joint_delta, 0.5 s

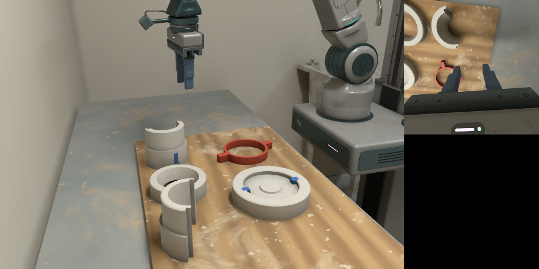R joints 0 22 14 94 -10 66 6, 562 73 197, 1 -7 -100, 18 -98 7, 42. Torso joints 504. Base. Camera 703 919 416, -19 -90 -39, -97 22 -3

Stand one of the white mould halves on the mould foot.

R406606507376450527552500 B500500500
